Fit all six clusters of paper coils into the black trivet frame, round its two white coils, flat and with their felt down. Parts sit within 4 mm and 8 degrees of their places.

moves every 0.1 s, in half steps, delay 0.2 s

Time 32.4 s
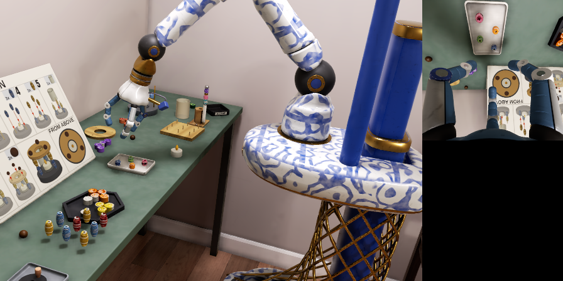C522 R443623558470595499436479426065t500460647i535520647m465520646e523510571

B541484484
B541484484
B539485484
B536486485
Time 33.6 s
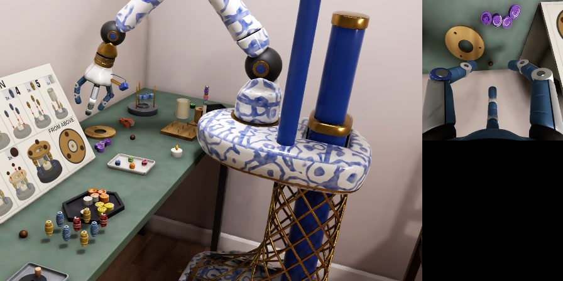C522 R410623596471596502429479433065t500460647i535520647m465520646e491510600

R509508518500502496500
R519516538500504493500
R529524562500506488500
R535528579499510487500
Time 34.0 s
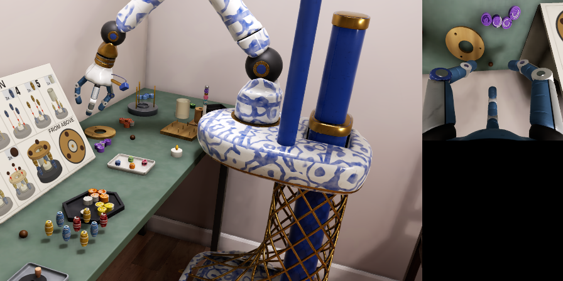C522 R411624597471596502428480433065t500460647i535520647m465520646e491511601

R541532588500510488500
R542534590502510492500
R543536588501510490500
R541536588498510485500
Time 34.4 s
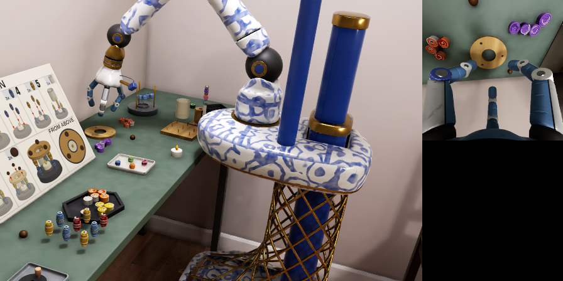C522 R418630613480598503423486438065t500460647i535520647m465520646e491513609

R536534584495510480500
R531530573492510476500
R523526552494506483500
R515520535498504489500
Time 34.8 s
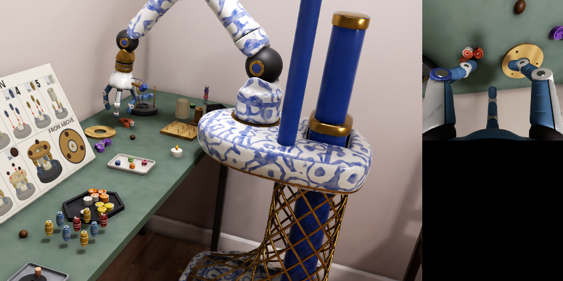C522 R427637632490599502417493444065t500460647i535520647m465520646e490517619

R509510518500502496500
hold
R500500500
hold
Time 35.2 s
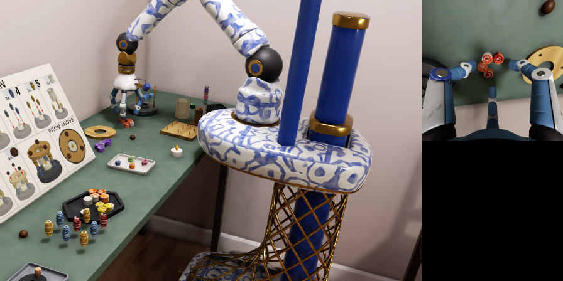C522 R431642640499600499415499447065t500460647i535520647m465520646e488523625

R500502500
R499510498
R497520499502500499500
R496528500
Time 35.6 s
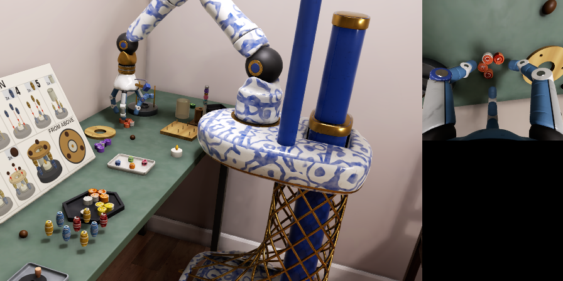C522 R431642640499600500415499447065t500460647i535520647m465520646e488523625

R498528501
R501524502
R503516501
R502508499
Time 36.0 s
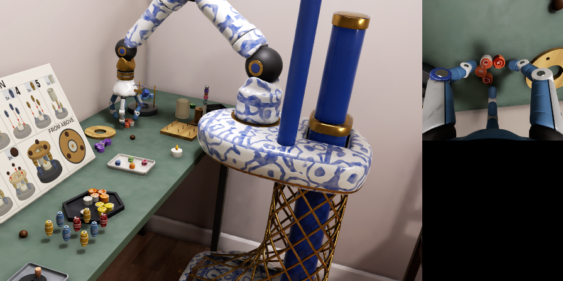C522 R430648640500600500415500447065t500460647i535520647m465520646e485526625

hold
R500500500
hold
Rt500504500i497499500m502499500
Rt500506500i495498500m504498500
Ri495497500
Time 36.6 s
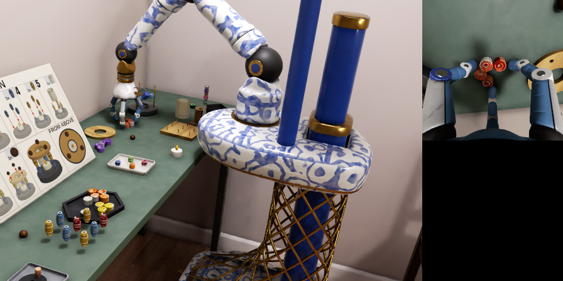C522 R431649640500600500415500447065t500460647i535520647m465520646e485527626

Rt500506500i495497500m504498500
Rt500506500i495497500m504498500
Rt500506500i495497500m504498500
Rt500502499i498498499m501499500
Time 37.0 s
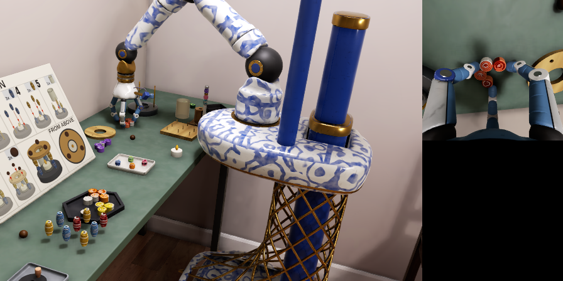C522 R431649640500600500415500447053t500467647i529517647m469518647e485527626

Rt500505498i494495497m506496498
Rt500509497i490493496m510494497
Rt500510497i488492496m511493496
Rt500510497
R500494500i490493497
